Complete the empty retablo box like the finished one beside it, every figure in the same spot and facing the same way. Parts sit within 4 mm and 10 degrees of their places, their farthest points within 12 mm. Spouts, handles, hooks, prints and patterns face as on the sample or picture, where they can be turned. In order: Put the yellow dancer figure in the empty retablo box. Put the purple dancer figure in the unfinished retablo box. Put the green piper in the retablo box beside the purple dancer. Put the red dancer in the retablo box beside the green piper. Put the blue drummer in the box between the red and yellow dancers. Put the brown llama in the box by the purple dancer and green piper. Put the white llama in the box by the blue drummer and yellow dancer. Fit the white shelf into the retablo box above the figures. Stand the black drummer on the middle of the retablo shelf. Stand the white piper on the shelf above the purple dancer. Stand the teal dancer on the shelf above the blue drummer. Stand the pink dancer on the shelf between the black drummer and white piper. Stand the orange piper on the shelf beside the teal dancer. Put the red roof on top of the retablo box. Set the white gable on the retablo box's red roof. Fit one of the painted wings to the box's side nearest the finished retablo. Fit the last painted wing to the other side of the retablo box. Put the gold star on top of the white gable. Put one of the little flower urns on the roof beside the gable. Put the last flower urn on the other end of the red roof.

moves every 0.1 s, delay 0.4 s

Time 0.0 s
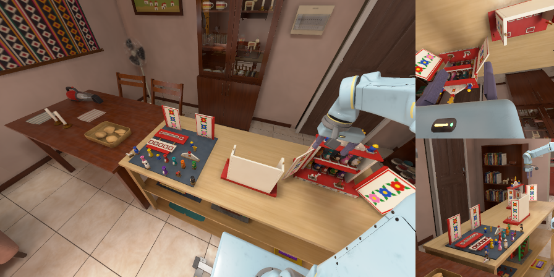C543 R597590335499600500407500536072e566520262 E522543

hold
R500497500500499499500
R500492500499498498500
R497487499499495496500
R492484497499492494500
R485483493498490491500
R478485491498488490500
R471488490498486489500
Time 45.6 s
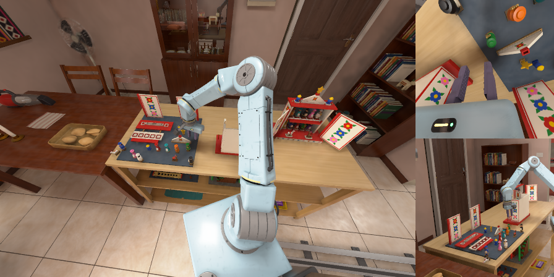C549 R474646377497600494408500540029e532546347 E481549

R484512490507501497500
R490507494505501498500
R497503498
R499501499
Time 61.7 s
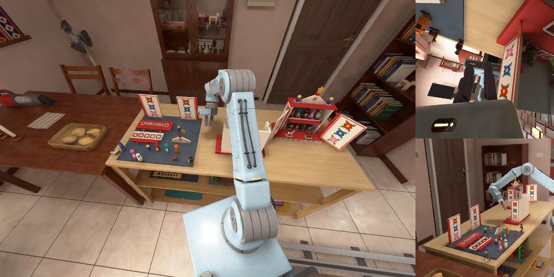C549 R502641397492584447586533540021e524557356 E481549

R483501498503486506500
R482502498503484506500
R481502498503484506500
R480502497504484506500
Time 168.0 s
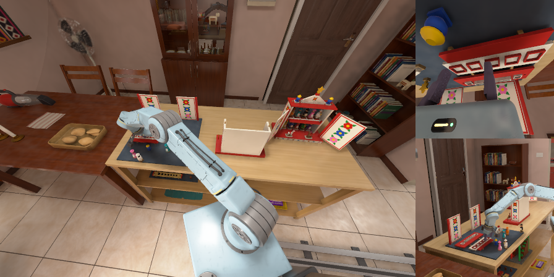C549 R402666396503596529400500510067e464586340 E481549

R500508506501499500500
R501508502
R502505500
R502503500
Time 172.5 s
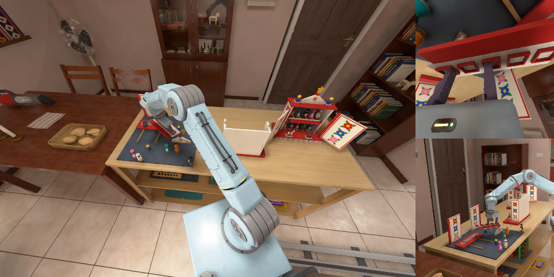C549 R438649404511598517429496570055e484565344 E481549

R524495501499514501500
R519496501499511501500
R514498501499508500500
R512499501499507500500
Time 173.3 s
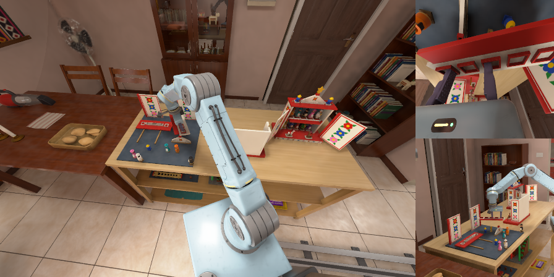C549 R459645405515599507466498594055e496555345 E481549

R530496501498518501500
R530496501499518500500
R530497502499518500500
R529497501498518500500
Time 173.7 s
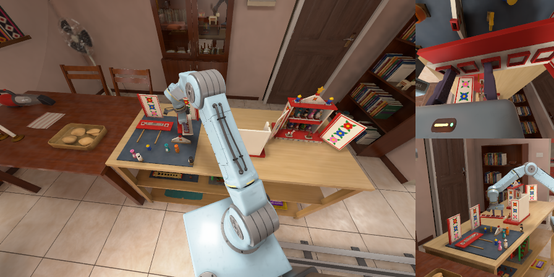C549 R469643406515599503485499599055e500553345 E481549

R529497501498517500500
R528497501499516500500
R524498501499515499500
R518499501499512499500
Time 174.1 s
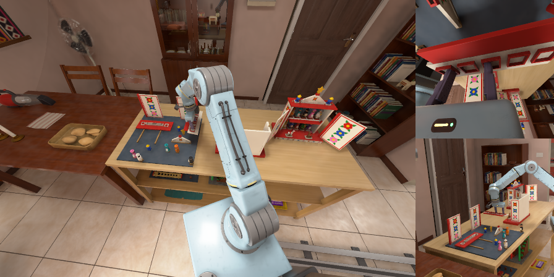C549 R482642406515599497513501599055e505550345 E481549

R514500501499508499500e509499502
R513499500499507500500
R515499500499509500500
R519499501499512500500
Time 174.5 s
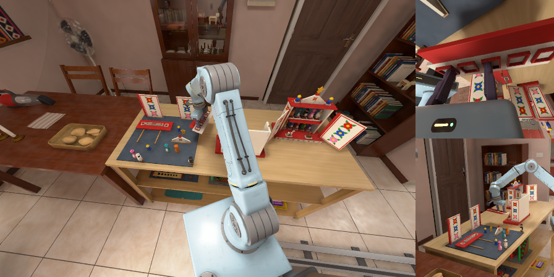C549 R493641407514599491536503593055e510549345 E481549

R524498501499515499500
R527498501499517499500
R529498501499518499500
R529498501498518499500
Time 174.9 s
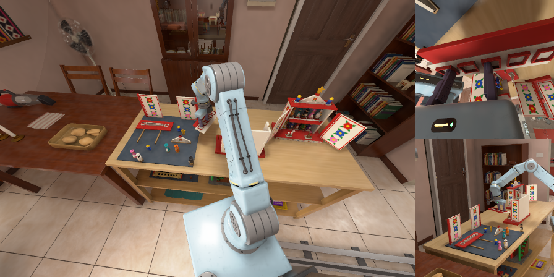C549 R500641407513598488549504587055e513549346 E481549

R528498501498518498500
R527498501498518498500
R527498502498518499500
R528498502498517499500
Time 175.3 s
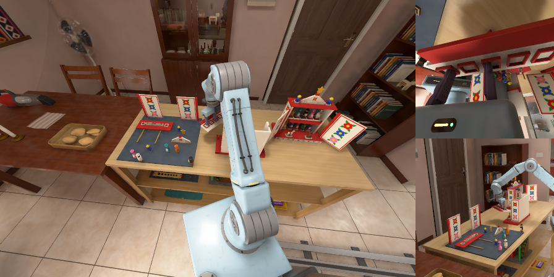C549 R512640408511598483570505572055e517548347 E481549

R524499501498515498500
R520499500499513498500
R515499500499510499500
R512498501499508499500
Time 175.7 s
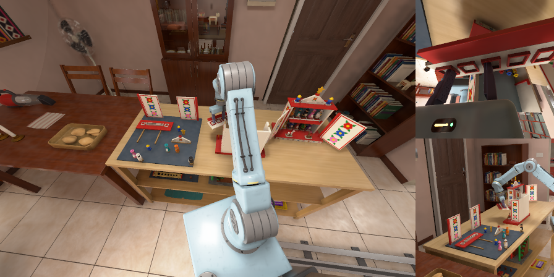C549 R524639409507597477587505549055e522549349 E481549

R512499501499509499500
R515499500499511499500e510502503
R521499498498513499500
R524500497498516498500
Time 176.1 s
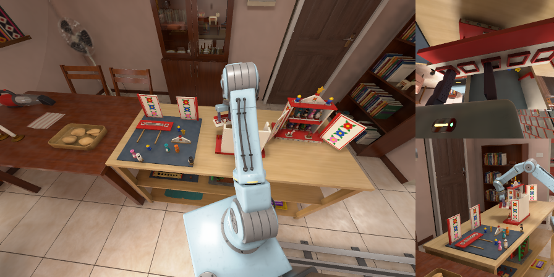C549 R532639409505596474594504533055e525550351 E481549

R523501494498517498500
R521501491498515499500
R517503486498512499500
R511504482499509499500
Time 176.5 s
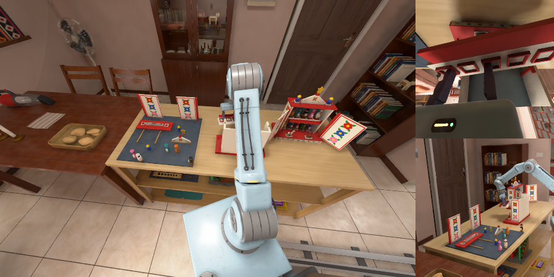C549 R540638409502596471599503515055e529551352 E481549

R505504484
R501503488500501499500
R499502493
hold
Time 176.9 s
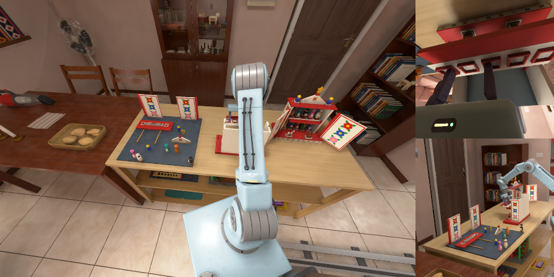C549 R548640404497595468600501493055e532551352 E481549

hold
hold
R500500500
hold
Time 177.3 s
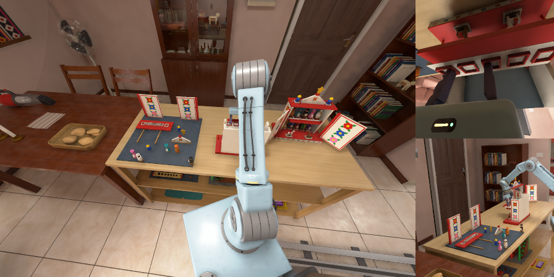C549 R549641399497595468600500491055e532548349 E481549

hold
R500500498499501501500
R500500496
R499500494
R499500493
R499500493
R499499493
R499499492
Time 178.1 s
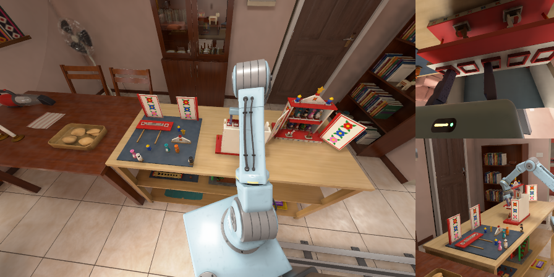C549 R549641399496595468600501490055e532548349 E481549

R500500492
R500500495
hold
hold
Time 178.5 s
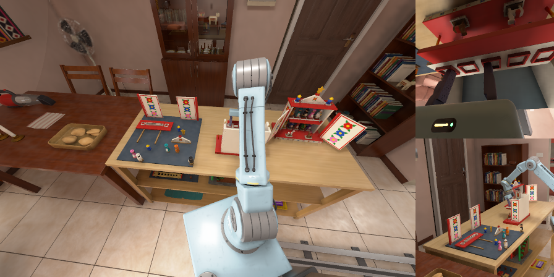C549 R548641395496595468600501490055e532546347 E481549

hold
R500500497
R499500492
R498499487
R498499483
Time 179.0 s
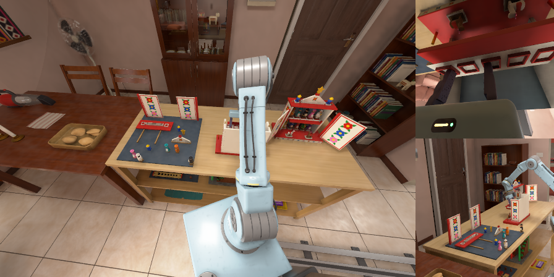C549 R548641393496595468600501490055e532545346 E481549

R498500481e502489488
R498500481
R498500485
R498499490
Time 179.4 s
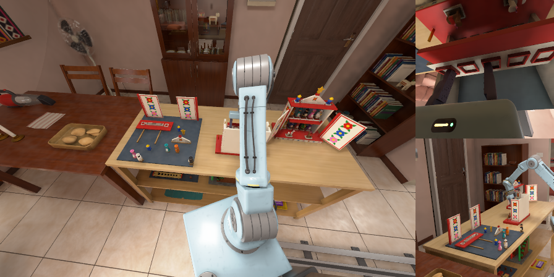C549 R548641390496595468600501490055e531543344 E481549

hold
R500500499
R500500500
hold
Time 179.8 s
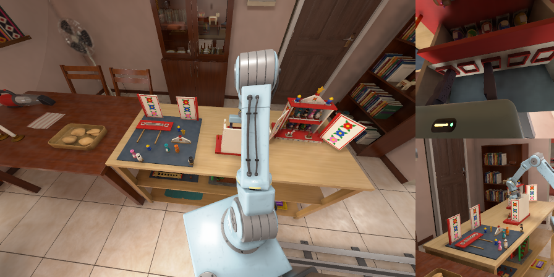C549 R547641382496595468600501490055e532539340 E481549

hold
hold
hold
R500502498501500500500
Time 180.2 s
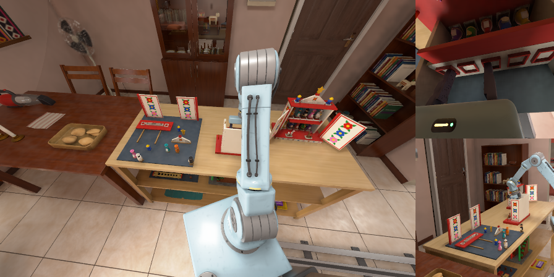C549 R547641381496595468600501490055e531539339 E481549

R500504497
R500507498
R500510500
R500510500
R500508500
hold
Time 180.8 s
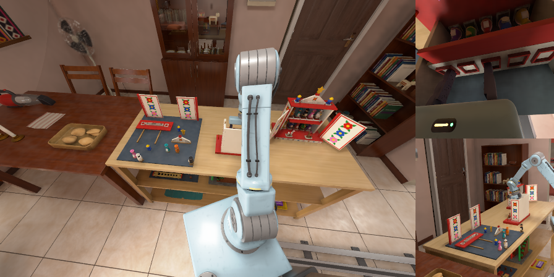C549 R547642380496595469600501490055e531538339 E481549

hold
R500501500500500500510
R500501500500500500507
hold
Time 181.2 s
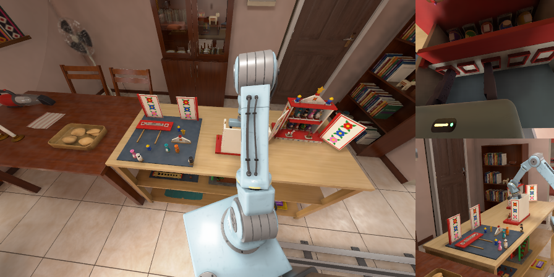C549 R547646380496595468600501490056e531540341 E481549

hold
R500500500
R501496500
R502492500
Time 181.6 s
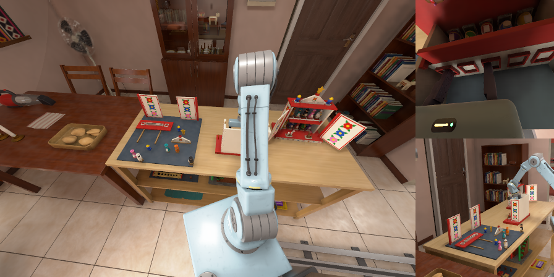C549 R547646380496595468600501490063e531540341 E481549

R501489500
R500490500
R500494500
hold
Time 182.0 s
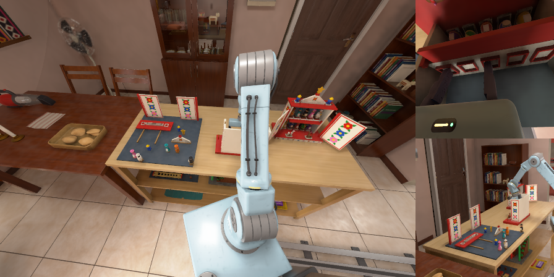C549 R547645380496595468600501490063e531540340 E481549

hold
R500496501500498500500
R501492503501496501500
R501486505502492501500
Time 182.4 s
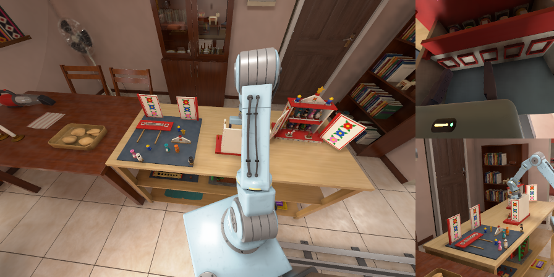C549 R547641380496595469600501490063e531538338 E481549

R501479506502489502500
R500472507502486503500
R500469507502483503500
R495468501502482502500
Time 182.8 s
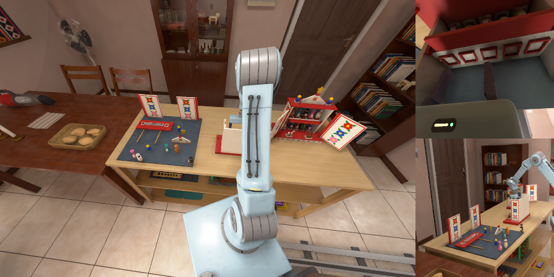C549 R548639381497595469600502495063e532538338 E481549

R490470492502483502500
R484471482502484503500
R479473474502485503467
R475475470503484502500
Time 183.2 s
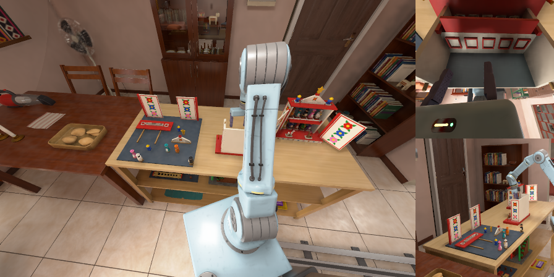C549 R547626384500596472598505518063e533534332 E481549

R471477469503483502500
R471482473502483503500
R470489478502482503500
R470494482502482503500
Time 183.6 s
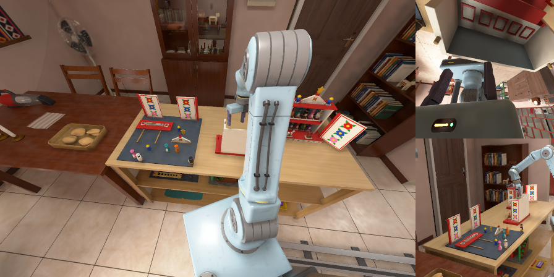C549 R540614375502597476590508542061e532526319 E481549

R470498485502483503500
R469501488502482503500
R468503489502482503500
R468506491503482503500
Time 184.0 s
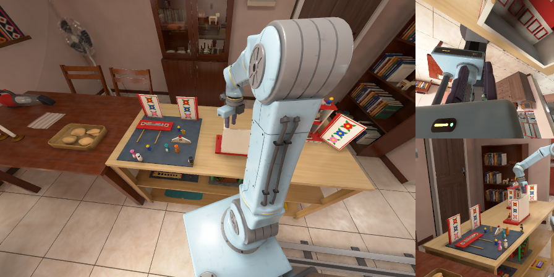C549 R527607364504598481575509565030e531520302 E481549

R469508493503483503500
R468510494502483503500
R467513495502482504500
R467515497503482504500
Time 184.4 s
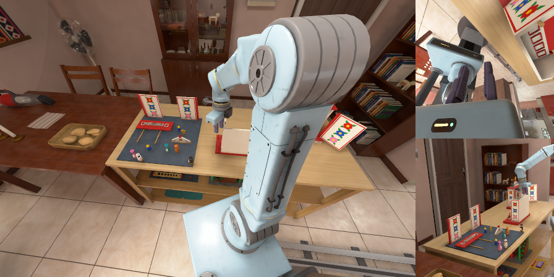C549 R513608358504599486554509584030e530518296 E481549

R468516499503482503500
R468518501503482503500
R468520502503482503500
R469522503502482503500
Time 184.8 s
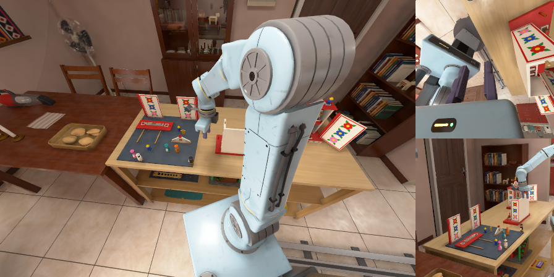C549 R499613355502600491529508595030e527518296 E481549

R470524504502483503500e488510522
R473529504503485503500e487512525
R478536503502487502500
R486544501501492502500
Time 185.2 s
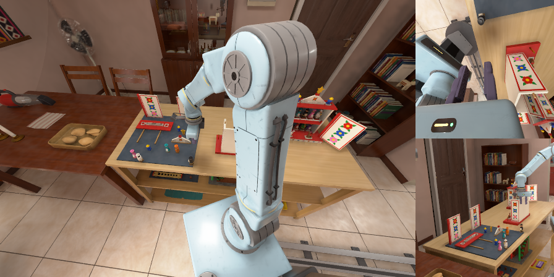C549 R485621355500600496502504600030e521520302 E481549

R494549501501496501500
R499544501
R500538500
R501525500
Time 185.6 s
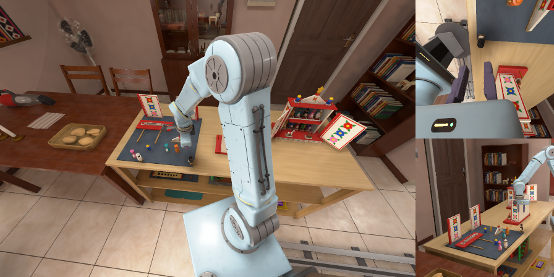C549 R474636357497600498480501598030e515525313 E481549

R501515500
R500507499
hold
R500500500
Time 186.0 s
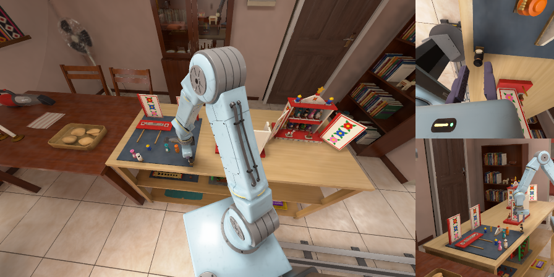C549 R474654357497600499478501598030e507534324 E481549

hold
hold
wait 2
R501500500500500498500
R503501499501500496500
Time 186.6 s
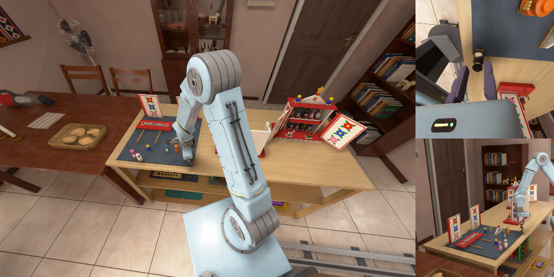C549 R473657357497600499478500598030e505536327 E481549

R506502498502500493500
R508502497502500491500
R508504497502500490500
R507506498503500491500
R505510498502501494500
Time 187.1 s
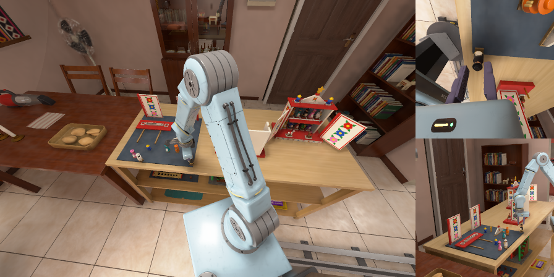C549 R474657356501600500478500598030e503536326 E481549

R504512499501501497500
R503511499500500498500
R501508498
R500504499
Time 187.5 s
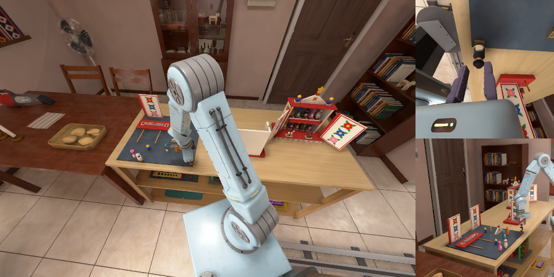C549 R478659355514599504478499598030e495537322 E481549

hold
R500501499
R500501499500500500471
hold
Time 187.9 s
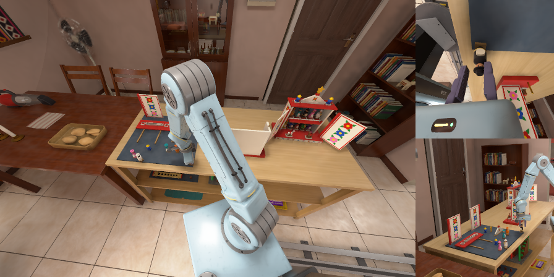C549 R479663355517599504479500598030e491540323 E481549

hold
hold
hold
hold
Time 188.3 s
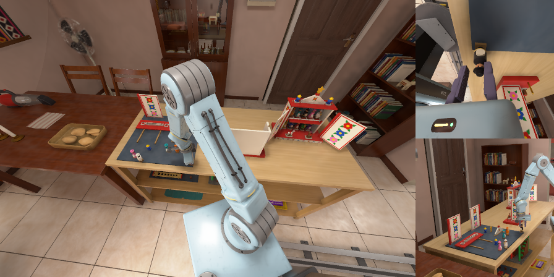C549 R479663355516599504479500598027e491540323 E481549

R500499500
R500497500
R500492500
R500488501
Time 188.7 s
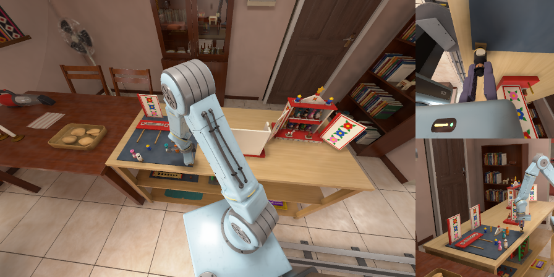C549 R479663355516599504479500598013e491540323 E481549

R500487501
R500490500
R500494500e507496499
hold
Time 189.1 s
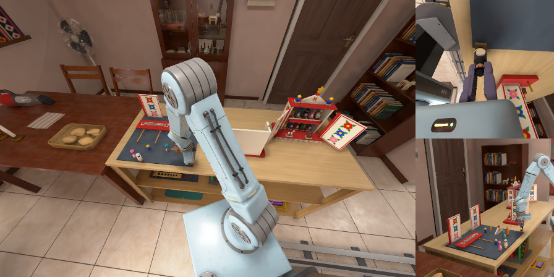C549 R479661355517599504478500598013e492539322 E481549

hold
hold
R501496500500501501500
R504490502500504501500
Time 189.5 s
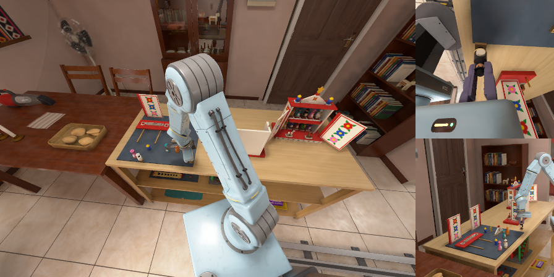C549 R479657355516599504479500598013e495536320 E481549

R507482504500507502500
R510475505500510503500
R514467507500513505500
R517461509500516505500
R519459509500516505500
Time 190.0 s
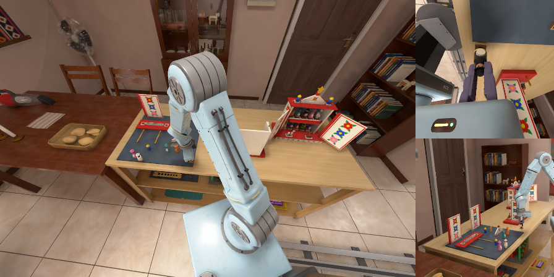C549 R479655355516599503481500598013e497535319 E481549

R520458509500516505500
R523458510500517505500
R526460511500518504500
R528462511500518503500
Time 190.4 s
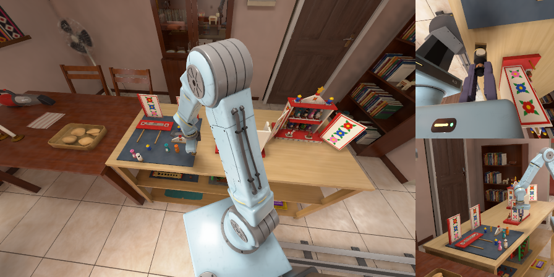C549 R485641358510600501501499600013e508528313 E481549

R532464511501518502500
R535468512501517501500
R537471513500517500500
R540477514500518500500
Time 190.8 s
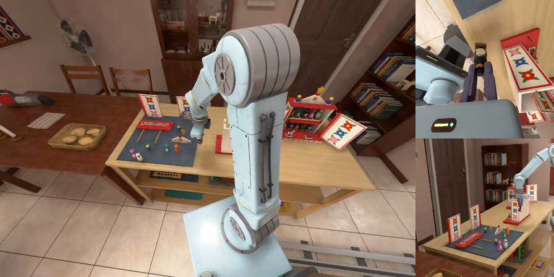C549 R495623363502600499526500597013e520521304 E481549

R543483515500518500500
R544490515499518499500
R542498515499517498500
R539508513498517498500
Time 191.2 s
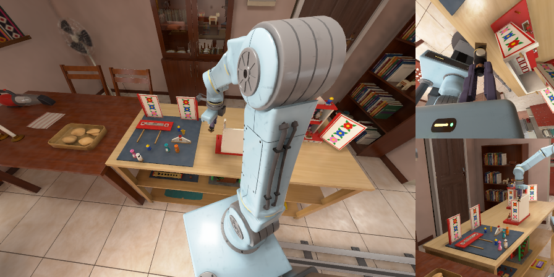C549 R510608368500600500551500586013e527519298 E481549

R536516512497517498500
R532524510496517497500
R528529507495517497500
R524532504495516497500
